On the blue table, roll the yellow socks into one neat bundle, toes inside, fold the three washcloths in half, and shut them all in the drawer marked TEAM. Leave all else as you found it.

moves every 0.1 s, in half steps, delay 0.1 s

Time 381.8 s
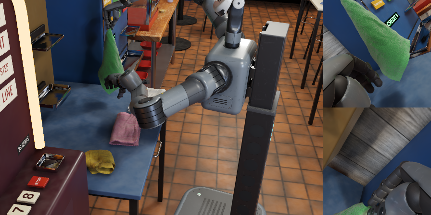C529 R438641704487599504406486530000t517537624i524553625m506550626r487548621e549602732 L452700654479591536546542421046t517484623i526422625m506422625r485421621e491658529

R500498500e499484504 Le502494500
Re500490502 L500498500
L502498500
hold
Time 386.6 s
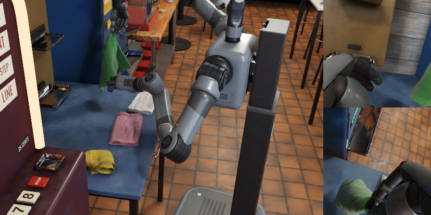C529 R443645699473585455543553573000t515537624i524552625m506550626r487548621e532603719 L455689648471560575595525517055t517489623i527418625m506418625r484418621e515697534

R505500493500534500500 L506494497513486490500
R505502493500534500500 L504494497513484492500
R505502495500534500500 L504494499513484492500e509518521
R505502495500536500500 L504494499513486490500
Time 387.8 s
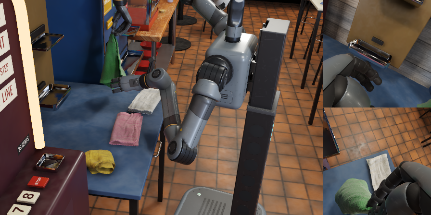C529 R445646697451585480578553533000t515537624i524552625m506551626r487548621e532601718 L457686647460547579589501545055t517489623i527418625m506418625r484418621e522707545

hold
hold
hold
hold
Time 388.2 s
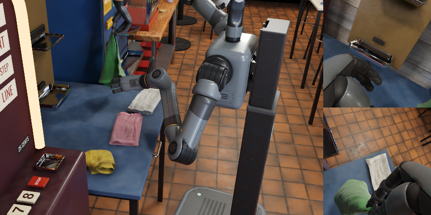C529 R446646697451585480578553532000t515537624i524552625m506551626r487548621e532601718 L457686647459546579589500546055t517489623i527418625m506418625r484418621e522708546

hold
hold
hold
hold
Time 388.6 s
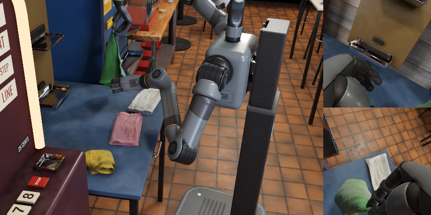C529 R446646697451585480578553532000t515537624i524552625m506551626r487548621e532601718 L457686647459546579589500546055t517489623i527418625m506418625r484418621e522708546

hold
hold
hold
L499496508500506498500t500497500i500502500m500502500r500502500
L497494519500512498500t500494500i500505500m500505500r500505500
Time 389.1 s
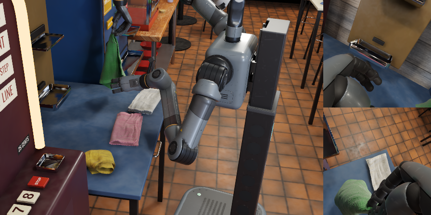C529 R445646697451585480578553532000t515537624i524552625m506551626r487548621e532601718 L457686647459546579589500546055t517489623i527418625m506418625r484418621e522708546

L495490531502518498500m500505500e470490503
L494488539501524496500t500495500i500505500m500505500r500505500
L493488548501528496500t500498500i500502500m500501500
L492486550501530496500t501488499i499507499m500504499
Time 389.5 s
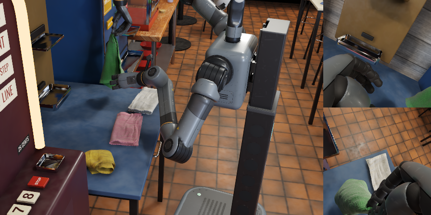C529 R446646697451585480578553532000t515537624i524552625m506551626r487548621e532602718 L456684653471547584594498534044t517484623i526423625m506423625r485423621e516706547

L493486548501530496500t500501500i500501500m500501500r500501500
L493488544501526496500t500490499i499507499m500504499
L495490533501520496500t499504500i500498500m500499500
L496492523500514498500m500499500
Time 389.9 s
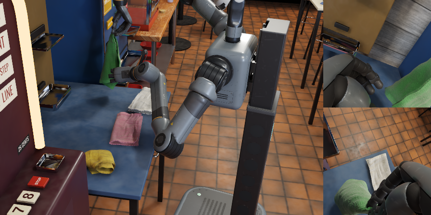C529 R445646697451585480578553532000t515537624i524552625m506551626r487548621e532602718 L456681664491547588599495512036t517479623i526427624m506426624r485424621e508702550

L498494512500508500500t500505501
hold
hold
hold
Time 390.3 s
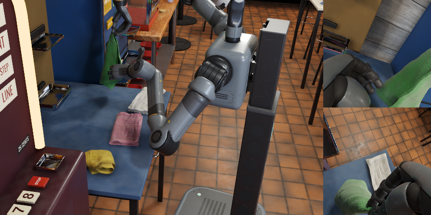C529 R445646697451585480578553532000t515537624i524552625m506551626r487548621e532602718 L455680668498546589600494505040t517481624i526425624m506425624r485424621e505701551

hold
L501504508
L501510516e493500509
L500514526
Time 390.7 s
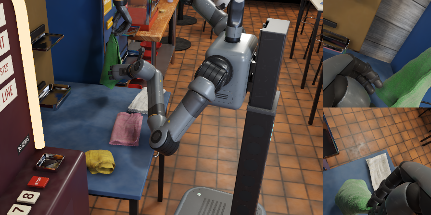C529 R446646697451585480578553532000t515537624i524552625m506551626r487548621e532602718 L455681669498546589600494506040t517481624i526425624m506425624r485424621e505701552

L499516533
L499518535
L501518534
L500514528
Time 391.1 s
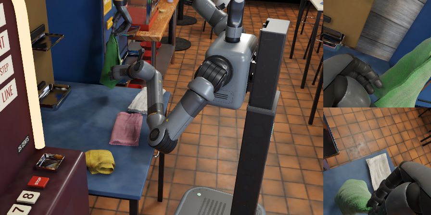C529 R445646697451585480578553532000t515537624i524552625m506551626r487548621e532602718 L455685677498546589600494506040t517481624i526425624m506425624r485424621e504703558

L499510520
hold
L500500502
hold
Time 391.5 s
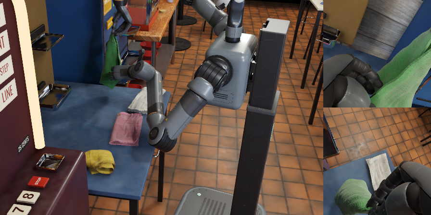C529 R445646697451585480578553532000t515537624i524552625m506551626r487548621e532602718 L455686679498546589600494506040t517481624i526425624m506425624r485424621e504704560

hold
hold
hold
hold
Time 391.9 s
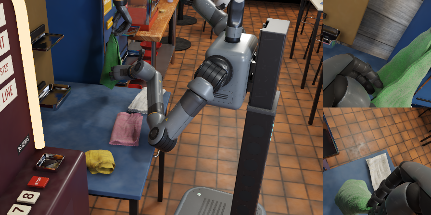C529 R445646697451585480578553532000t515537624i524552625m506551626r487548621e532602718 L455686679498546589600494506040t517481624i526425624m506425624r485424621e504704560

hold
Lt500494500i500504500m500505500r500505500
hold
Lt500494500i500504500m500505500r500505500
Lt500495500i500504500m500505500r500505500
Lt500495500m500505500r500505500
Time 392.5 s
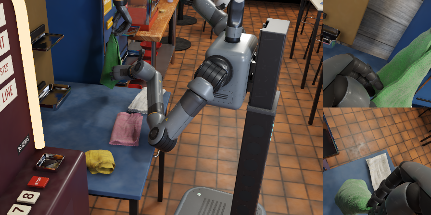C529 R445646697451585480578553532000t515537624i524552625m506551626r487548621e532602718 L455686679498546589600494506029t517476624i526429624m506430624r485430621e504704560

Lt500496500i500504500m500505500r500505500
Lt500496500i500504500m500505500r500505500
Lt500495500m500505500r500505500
Lt500495500i500504500m500505500r500505500
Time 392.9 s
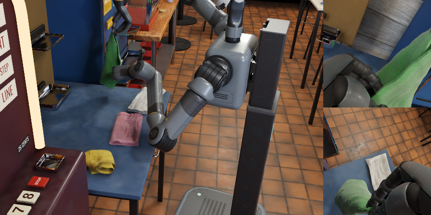C529 R445646697451585480578553532000t515537624i524552625m506551626r487548621e532602718 L455686679498546589600494506018t517470624i525434624m506437625r486437621e504704560

Lt500495500i500504500m500505500r500505500
Lt500495500m500505500r500505500
Lt500495500i500504500m500505500r500505500
Lt500495500i500504500m500505500r500506500
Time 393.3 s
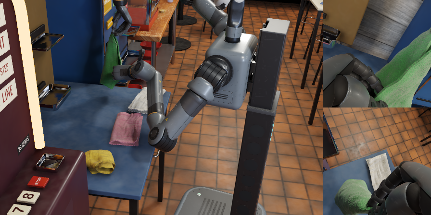C529 R445646697451585480578553532000t515537624i524552625m506551626r487548621e532602718 L455686679498546589600494506007t517464624i525438624m506443625r487443621e504704560

Lt500495500i500504500m500505500r501506500
Lt500495500i500504500m500505500r501506500
Lt500494499i500504500m500506499r501506500
Lt500492499i500504500m500507499
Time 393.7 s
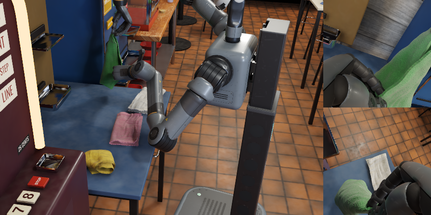C529 R445646697451585480578553532000t515537624i524552625m506551626r487548621e532602718 L455686679498546589600494506000t517461625i524443625m506446626r487450621e504704560

Lt500496499i500505500m500504499
Li499506500m500502499
Li499507499m500502498
Li499508498
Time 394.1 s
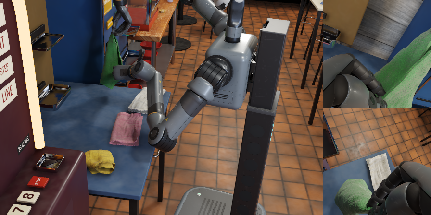C529 R445646697451585480578553532000t515537624i524552625m506551626r487548621e532602718 L455686679498546589600494506000t517462625i524445626m506447626r487452621e504704560

Lt501483495i499508497m500507497
Lt503471488i499514493m500510495
Lt505461480i498520489m500513493
Li498521490
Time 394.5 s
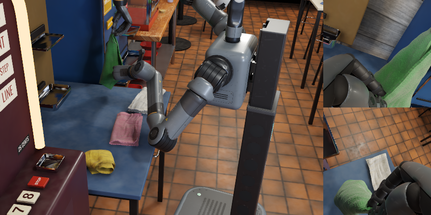C529 R445646697451585480578553532000t515537624i524552625m506551626r487548621e532602718 L455686679498546589600494506000t517460624i524446625m506448626r487452621e504704560

Lt505463481
hold
hold
hold
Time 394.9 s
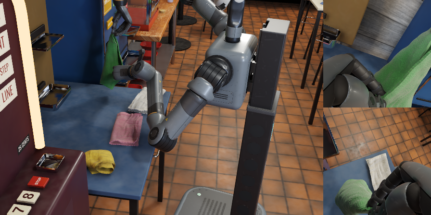C529 R445646697451585480578553532000t515537624i524552625m506551626r487548621e532602718 L455686679498546589600494506000t517460624i524446625m506448625r487452621e504704560

hold
hold
hold
hold
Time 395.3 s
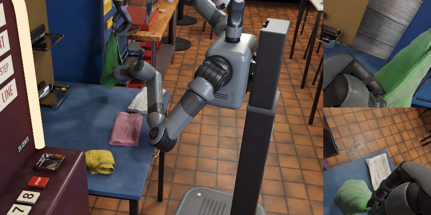C529 R445646697451585480578553532000t515537624i524552625m506551626r487548621e532602718 L455686679498546589600494506000t517460624i524446625m506448625r487452621e504704560

hold
hold
hold
hold
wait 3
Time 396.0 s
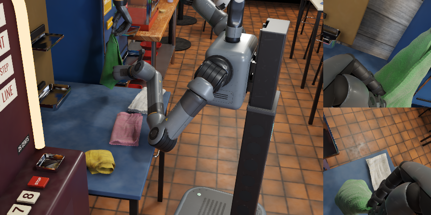C529 R445646697451585480578553532000t515537624i524552625m506551626r487548621e532602718 L455686679498546589600494506000t517460624i524446625m506448625r487452621e504704560

R500500502500506500500 L499498496498500500500
R503500504500512500500 L499494492494500499500
R503502506500520500500 L496490490490500500500
R504502510500526500500e504494499 L496486488488502500500
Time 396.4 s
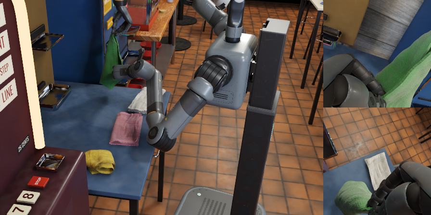C529 R446646698449585485581553526000t515537624i524552625m506551626r487548621e532602718 L455685678498550587600494506000t517460624i524446625m506448625r487452621e502702560

R504504512498530500500 L496484486486502500500
R506502509498532500500 L498482486486500500500
R506504511500534500500 L496480486484500501500e472474500
R506504511500534500500 L496482486484500501500e470472501
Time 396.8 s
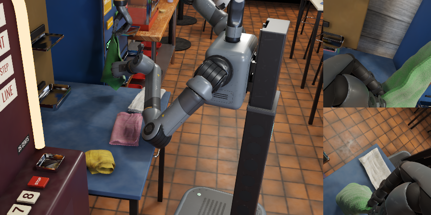C529 R446647700447585495584553508000t515537624i524552625m506551626r487548621e533601719 L454683675499558582600494506000t517459624i524446625m506448625r487452621e498699560

R506506511500534500500 L496480488484500501500
R504506512500534500500 L496480490484500499500
R504506512500534500500 L495480493484502499500
R506506511500536500500 L495480493482502501500
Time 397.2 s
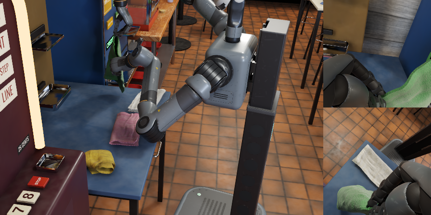C529 R448648704448585511583553483000t515537624i524552625m506551626r487548621e533602720 L453679672499569573600495505000t517459624i524446625m506448625r487452621e491692561

R506506511500534500500 L495478493482502503500
R506506511500534500500 L495476493482502503500
R506508511498534500500 L495478495480502501500
R506510511498534498500 L493476495480504501500
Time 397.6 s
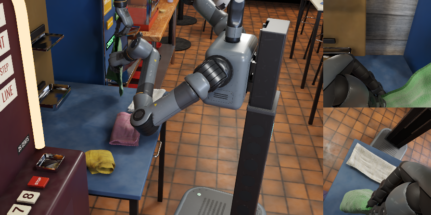C529 R449650706453585524576553462000t515538624i524552625m506551626r487548621e534602721 L452675671499578562600497504000t517459624i524446625m506448625r487452621e485686565

R506510511500534498500 L493476497482504501500
R504510512500534500500 L493478497482502501500
R506508509500534500500e502496502 L493478497482502503500e476462516
R506508509500534500500e502496500 L494480499482504503500
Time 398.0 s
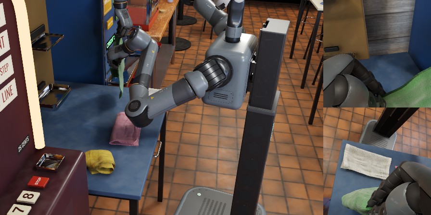C529 R450652710461585535564552443000t514538624i524552625m506551626r487548621e534602721 L451670670500586551600499502000t517459624i524446625m506448625r487452621e480679569

R506510509498534500500e500498502 L496480501482504501500
R504512510498534498500e500502502 L496482503482504501500
R504510510498534500500e501504506 L496484503482504501500
R506510509500534500500 L496484503482506501500
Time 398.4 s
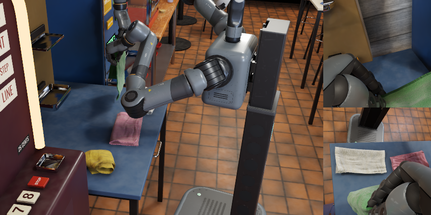C529 R451654711470586542550551430000t514538624i524552625m506551626r487548621e534602721 L450667670500592540600500499000t517459624i524446625m506448625r487452621e477673572

R506510509500534500500 L496484503482506501500
R503512508498534500500 L498486502484506501500
R503512508498534500500 L498486502484506501500e488466516
R503512508498534500500 L498488502482506501500e487460510
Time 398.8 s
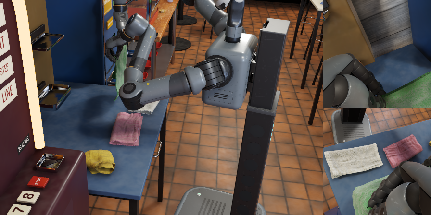C529 R453657714484586548527551418000t514538624i524552625m506551626r487548621e535603723 L450664670501596526600500494000t517459624i524446625m506448625r487452621e474665577

R503510506500532500500 L498488502484504501500e489460508
R503508506500528500500 L498490500486504500500e491462507
R503506504500520500500 L498490500490504502500e492466503
R503506504500514500500 L498494498494502501500e496478499
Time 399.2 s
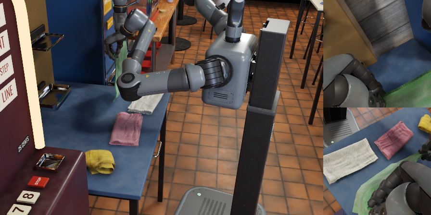C529 R454659715493586550511551414000t514538624i524552625m506551626r487548621e535604724 L449662670501599516600500490000t517459624i524446625m506448625r487452621e472659578

R502502502500508500500 Le498486500
L500498500498500500500
R500500500
hold
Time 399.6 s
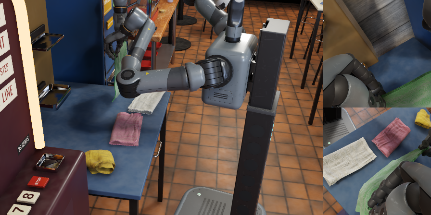C529 R454660715496586550507551414000t514538624i524552625m506551626r487548621e535604724 L449662670501599514599500490000t517459624i524446626m506448625r487452621e471656579

hold
hold
hold
hold
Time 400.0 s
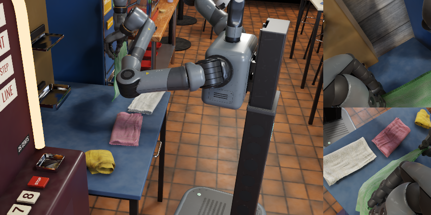C529 R454660715496586550507551414000t514538624i524552625m506551626r487548621e535604724 L449662670501599514599500490000t517459624i524446626m506448625r487452621e471656579

hold
hold
hold
hold
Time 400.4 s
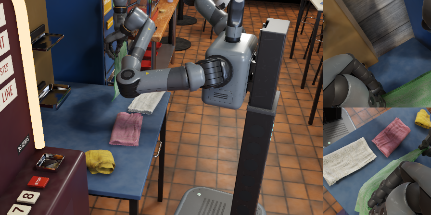C529 R454660715496586550507551414000t514538624i524552625m506551626r487548621e535604724 L449662670501599514599500490000t517459624i524446626m506448625r487452621e471656579

hold
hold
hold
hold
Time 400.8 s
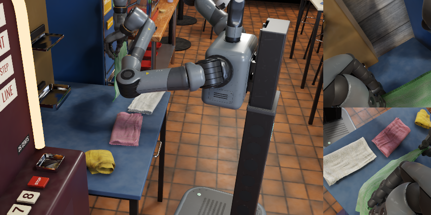C529 R454660715496586550507551414000t514538624i524552625m506551626r487548621e535604724 L449662670501599514599500490000t517459624i524446626m506448625r487452621e471656579

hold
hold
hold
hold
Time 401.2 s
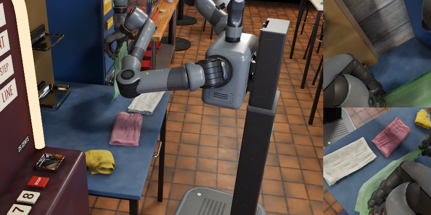C529 R454660715496586550507551414000t514538624i524552625m506551626r487548621e535604724 L449662670501599514599500490000t517459624i524446626m506448625r487452621e471656579

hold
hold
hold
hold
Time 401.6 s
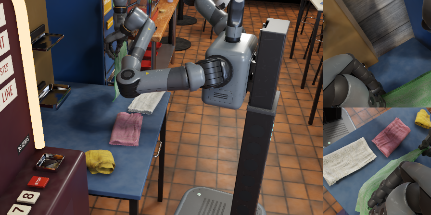C529 R454660715496586550507551414000t514538624i524552625m506551626r487548621e535604724 L449662670501599514599500490000t517459624i524446626m506448625r487452621e471656579

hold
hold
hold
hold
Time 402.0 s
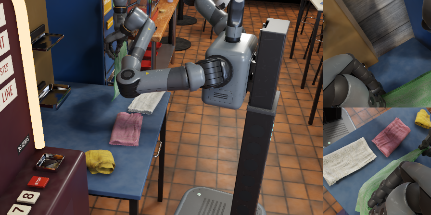C529 R454660715496586550507551414000t514538624i524552625m506551626r487548621e535604724 L449662670501599514599500490000t517459624i524446626m506448625r487452621e471656579

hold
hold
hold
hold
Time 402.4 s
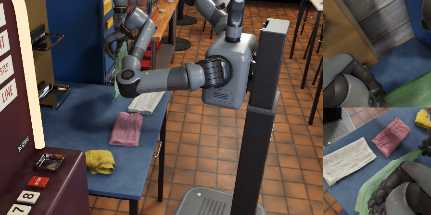C529 R454660715496586550507551414000t514538624i524552625m506551626r487548621e535604724 L449662670501599514599500490000t517459624i524446626m506448625r487452621e471656579

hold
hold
R502500500498506500500 L502500500e499494494
R504502499496514501500 L504502497e497484494
